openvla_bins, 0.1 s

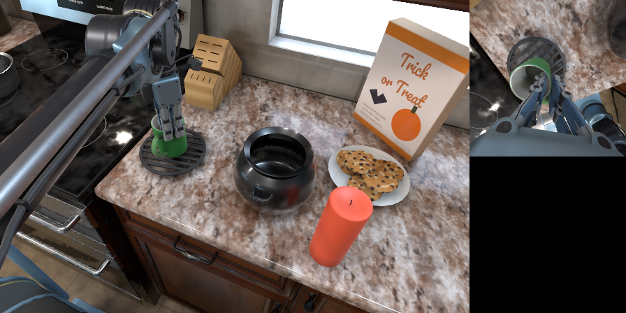R -151 -67 720, -1 68 73, 45 66 -60, 12. Camera 603, 1 -68 -73

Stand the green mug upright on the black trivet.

128 129 129 128 128 128 1
